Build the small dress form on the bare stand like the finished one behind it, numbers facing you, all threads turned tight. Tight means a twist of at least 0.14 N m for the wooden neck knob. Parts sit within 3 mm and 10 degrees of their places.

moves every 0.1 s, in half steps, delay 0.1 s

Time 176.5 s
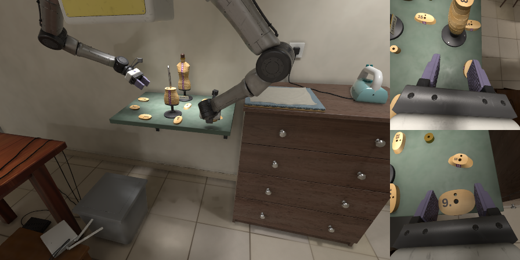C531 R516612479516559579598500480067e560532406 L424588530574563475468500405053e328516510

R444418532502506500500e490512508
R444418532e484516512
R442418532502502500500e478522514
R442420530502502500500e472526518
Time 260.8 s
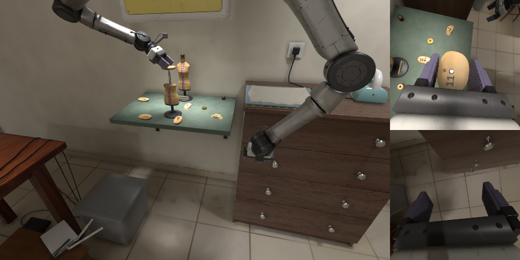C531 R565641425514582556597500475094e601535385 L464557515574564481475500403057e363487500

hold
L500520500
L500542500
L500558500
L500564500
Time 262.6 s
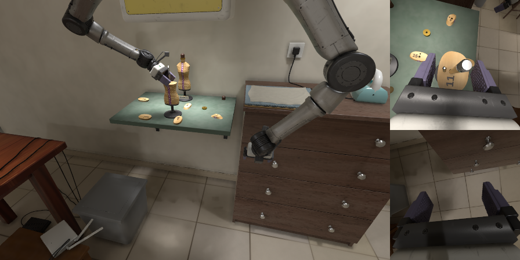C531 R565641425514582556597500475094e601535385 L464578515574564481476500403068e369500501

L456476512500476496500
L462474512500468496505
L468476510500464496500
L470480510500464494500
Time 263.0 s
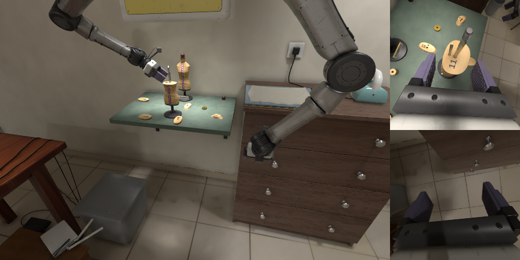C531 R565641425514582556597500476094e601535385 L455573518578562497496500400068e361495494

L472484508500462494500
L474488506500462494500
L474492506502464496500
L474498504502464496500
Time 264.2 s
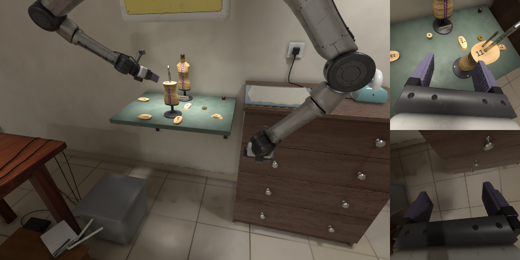C531 R565641425514582556597500475094e601535385 L439574521558554561572500431073e352494478

L480532494502464500500
L482532494502462500500
L484534492502462500500
L484536490500462500500
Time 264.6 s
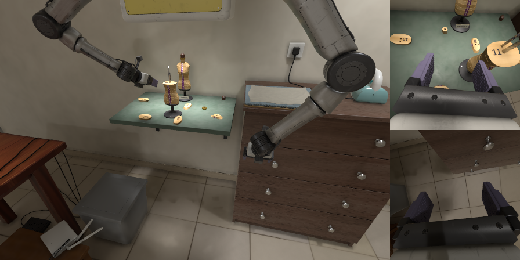C531 R565641425514582556597500475094e601535385 L434581520540553575589500454073e355502476

L484536488498462500500
L486534486498462500500
L488534484498462502500
L490534484498464502500
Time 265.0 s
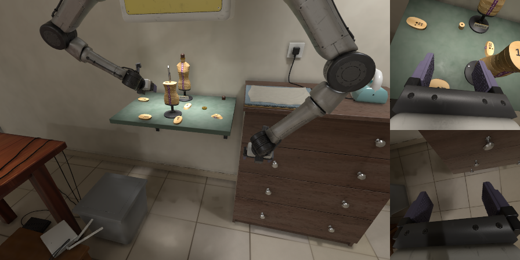C531 R565641425514582556597500475094e601535385 L431589517517553583598500481073e359512474

L490532484496464500500
L490528484496462500500
L490526484496462500500
L490524486496462500500
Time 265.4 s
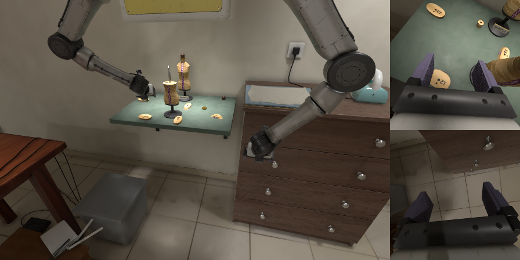C531 R565641425514582556597500475094e601535385 L429596513493556583600500509073e365521471

L488522488494464500500
L488520490494464498500
L488518492496464498500
L490516492496462498500
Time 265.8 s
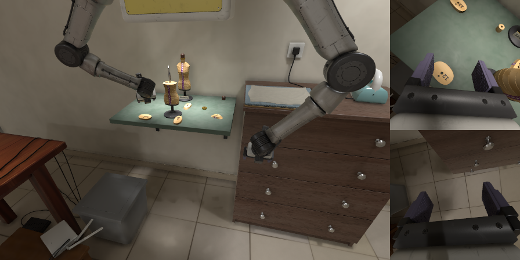C531 R565641425514582556597500475094e601535385 L426600511471559576593500536073e370528468

L490516494496462498500
L490516496496462498500
L488516496496464498500
L490516496498464498500
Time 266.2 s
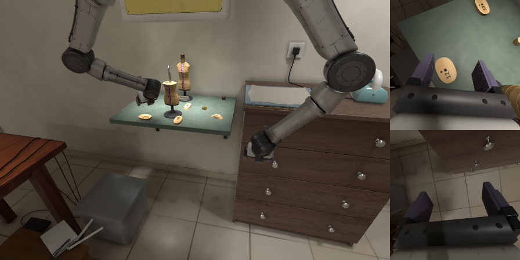C531 R565641425514582556597500475094e601535385 L424604510452561563579500561073e376534465

L490516496498462498500
L492516498498462498500
L494516498498464498500
L494518498498466498500
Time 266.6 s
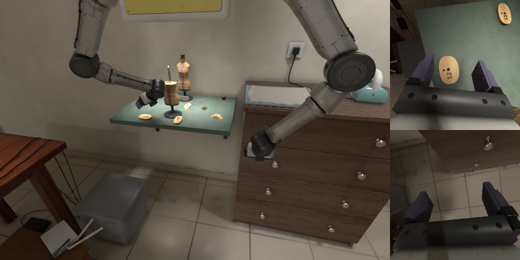C531 R565641425514582556597500475094e601535385 L422608509438563546559500581073e382539463

L494518498498468498500
L496516500500474498500
L498512500500482500500
L500510500500488500500
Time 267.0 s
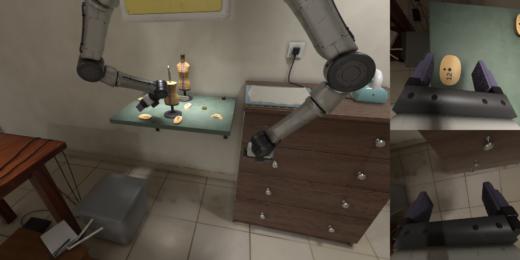C531 R565641425514582556597500475094e601535385 L420611509430564531540500591073e388543462

L500506500
hold
hold
hold
L494520502
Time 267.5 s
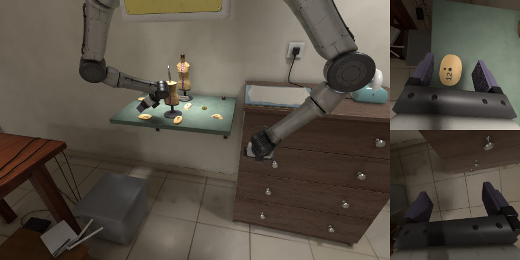C531 R565641425514582556597500475094e601535385 L420612509429564528537500593073e389544462

L488540504500500500497
L492550504
L498550502
L502540500
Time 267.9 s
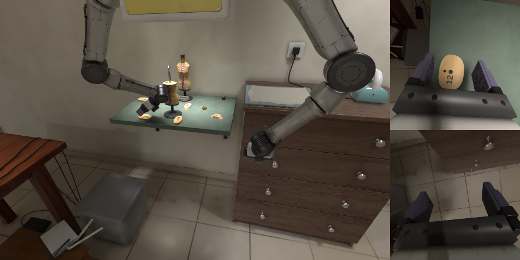C531 R565641425514582556597500475094e601535385 L419620509429564528537500593070e392546462

L502526500
L500512500
hold
L500500498500500500497
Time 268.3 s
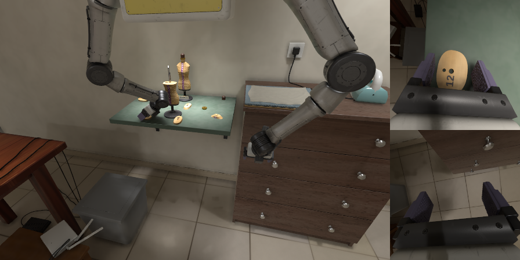C531 R565641425514582556597500475094e601535385 L419626510429564528537500593070e396547462

hold
hold
L500500500
hold
L500500500500500500497
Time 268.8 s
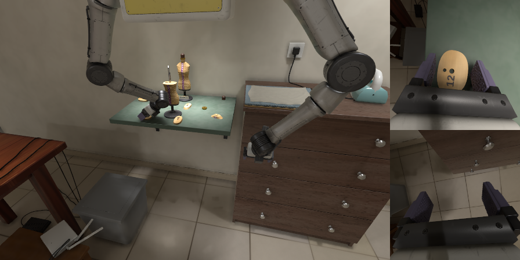C531 R565641425514582556597500475094e601535385 L419626509429564528537500593067e396547462

hold
L500500500500500500497
hold
L500500500500500500497
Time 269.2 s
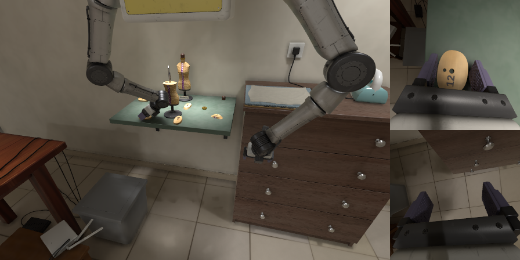C531 R565641425514582556597500475094e601535385 L419626509429564528537500593061e396547462

hold
L500500500500500500497
hold
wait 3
L500482504500508498500
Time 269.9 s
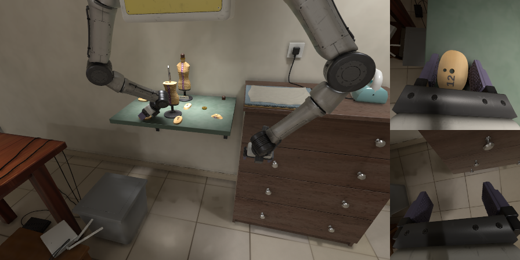C531 R565641425514582556597500475094e601535385 L419625509429564529537500593057e396547462

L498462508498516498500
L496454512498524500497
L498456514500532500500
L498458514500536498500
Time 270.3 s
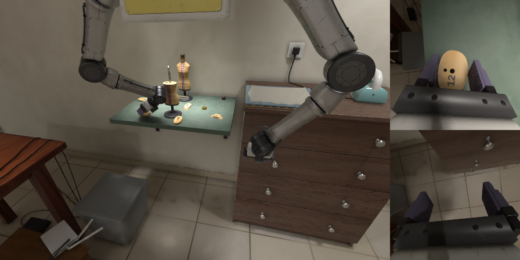C531 R565641425514582556597500476094e601535385 L419618511434565538550500587056e389544463

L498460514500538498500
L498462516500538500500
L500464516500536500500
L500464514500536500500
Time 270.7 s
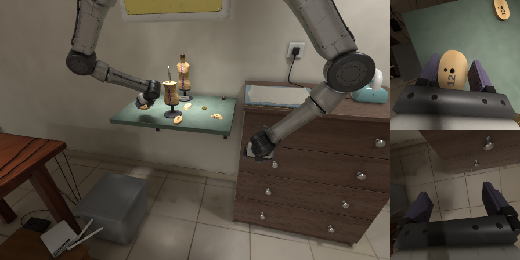C531 R565641425514582556597500476094e601535385 L419609514448566554572500569056e379537465

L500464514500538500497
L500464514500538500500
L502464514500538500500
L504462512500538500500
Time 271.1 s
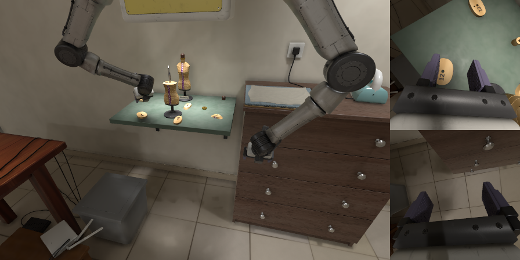C531 R565641425514582556597500476094e601535385 L419601517465566567589500547054e370528467

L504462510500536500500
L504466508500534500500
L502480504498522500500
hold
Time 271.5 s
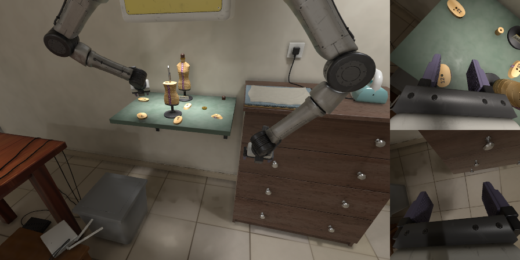C531 R565641425514582556597500476094e601535385 L420594519483566573598500522051e362518470

hold
L496520494500494500522
L492540486502488500500
L488554478502480500500
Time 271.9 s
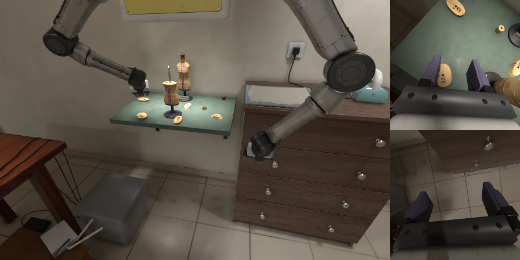C531 R565641425514582556597500475094e601535385 L419596518482566573597500524051e362518470

L486558474502474500500
L488554478504476502500
L490546484502482502500
L494536492500488500500
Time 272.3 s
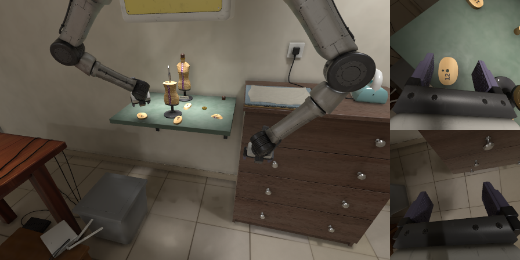C531 R565641425514582556597500475094e601535385 L416608514470564570592500539073e368526465

L496526498500494500500
hold
L500504500
L500500500
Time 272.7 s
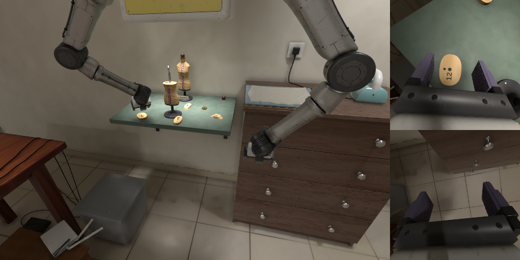C531 R565641425514582556597500475094e601535385 L416613513467564569590500543073e371530464

hold
L500502500
L496520506500496500500
L494538510500492500497
L496548508500492500500
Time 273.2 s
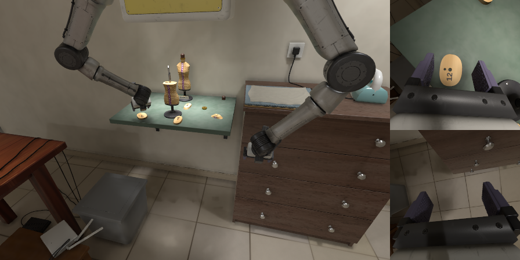C531 R565641425514582556597500475094e601535385 L415614513466564569590500544073e372531464

L498550502
L500538500500500500497
L502524500
L500512500
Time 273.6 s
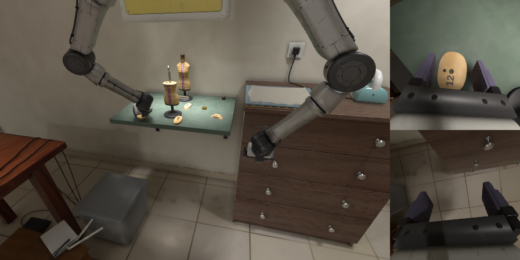C531 R565641425514582556597500475094e601535385 L415624514464564568588500547068e378536463

hold
hold
L500500500500500500497
hold
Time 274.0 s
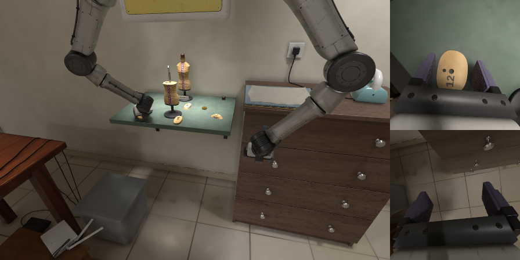C531 R565641425514582556597500475094e601535385 L415626515464564568588500547068e379537463

L500500500500500500497
hold
L500500500500500500497
hold
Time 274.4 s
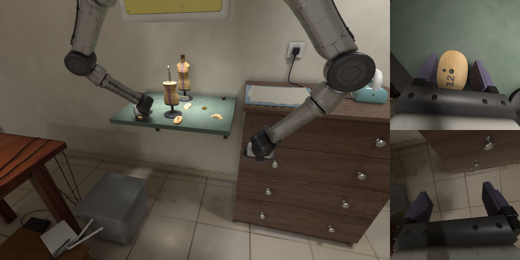C531 R565641425514582556597500475094e601535385 L415626515464564568588500547062e379537463

L500500500500500500497
hold
L500502500
hold
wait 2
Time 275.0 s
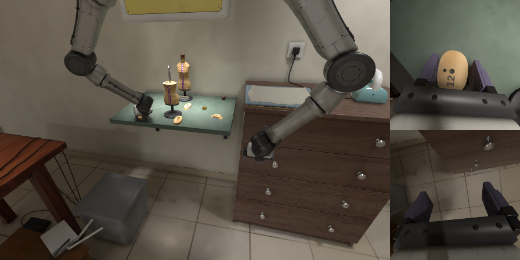C531 R565641425514582556597500476094e601535385 L415626515464564568588500547058e379537463

L500482500498508500500
L500462500498516500500
L498450502498524500497
L500450502498532500500
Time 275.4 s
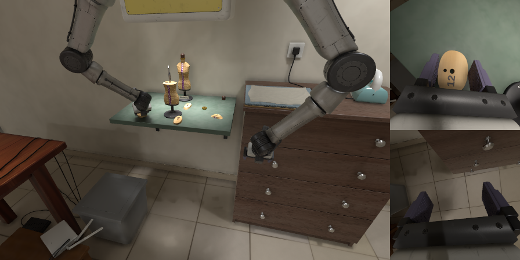C531 R565641425514582556597500475094e601535385 L415620514470565570592500540057e375534464

L502450502500536498500
L502452502500536498500
L504454504498536500500
L506454504498536500500
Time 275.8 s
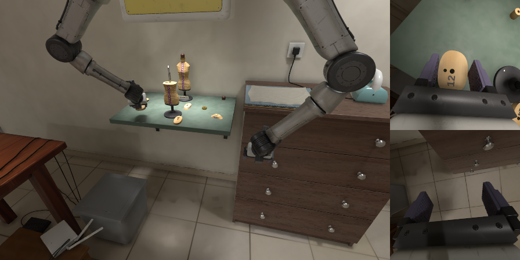C531 R565641425514582556597500476094e601535385 L415610515489566575599500514057e365523466

L506454504500536500500
L504454502500536500500
L506454502500536500500
L508452504500536500500
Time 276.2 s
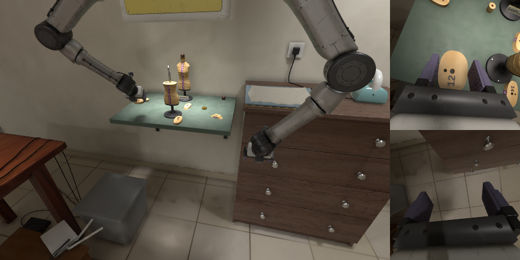C531 R565641425514582556597500476094e601535385 L417599515510566574599500487056e357512469

L508452506500536500500
L508452506500538500500
L510450506500538498500
L510448506500536498500
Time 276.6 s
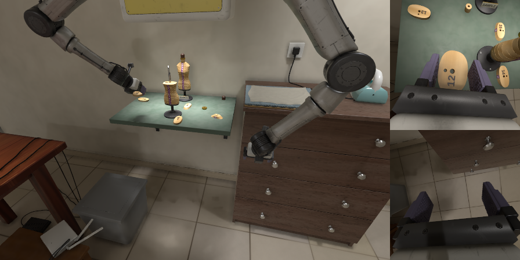C531 R565641425514582556597500476094e601535385 L418589516530566569592500460056e352499471

L512448508500536500500
L512448510500536500500
L514448510502536498500
L514448508502536498500
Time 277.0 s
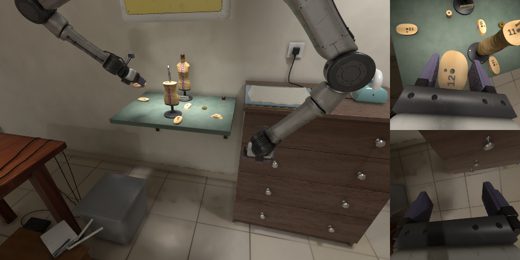C531 R565641425514582556597500476094e601535385 L421577518548566558577500437056e348487472

L516452506500536500500
L518452506500536500500
L518456506500536500500
L520460506500538500500
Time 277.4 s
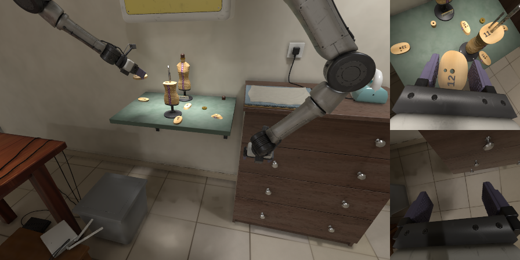C531 R565641425514582556597500476094e601535385 L425567519562566543557500418056e346478473

L524462506500538498500
L528464504500536498500
L528468502500536500500
L530468502500536500500
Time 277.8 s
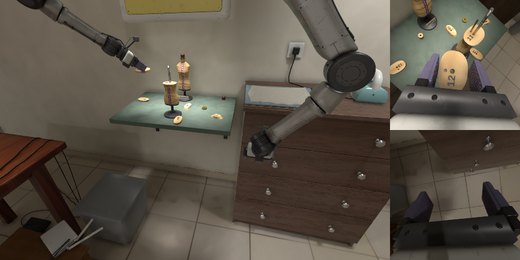C531 R565641425514582556597500476094e601535385 L430559520572565524532500405056e346474474

L534470502500536500500
L540470500500536500500
L550472498500536498500
L562474496500536498500e520530538
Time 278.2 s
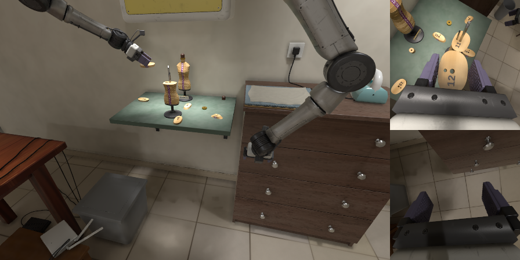C531 R565641425514582556597500475094e601535385 L438552520576565504505500400056e347476477

L578480490500532498500
L590486486500528498500
L586498482500520500500
L570506484500514500500
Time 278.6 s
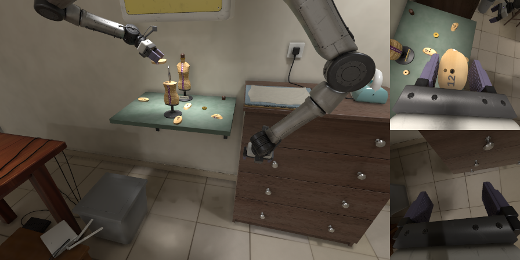C531 R565641425514582556597500475094e601535385 L455548518575564486482500402056e353485486

L548510490500510498500
L530510494500508498500
L514506496500504500500
hold
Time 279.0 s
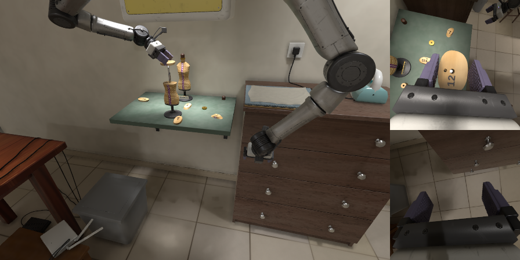C531 R565641425514582556597500475094e601535385 L464550515574564481475500403056e359493493

hold
hold
L500502502492502502500
L500504502486504506500
L500508502490504504500
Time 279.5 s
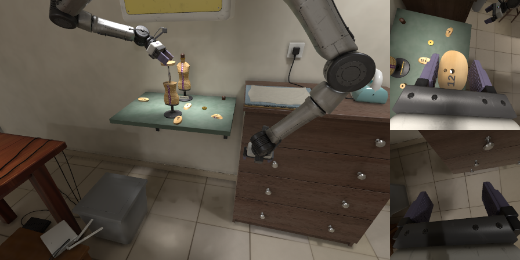C531 R565641425514582556597500475094e601535385 L464551515574564479475498403056e360493494

L498512500
L498514500
L500512500
L500508500
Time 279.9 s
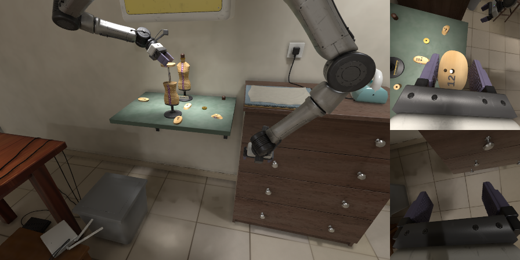C531 R565641425514582556597500475094e601535385 L464553516572565475473493404056e362495495

hold
L500500500
hold
hold
L500502500
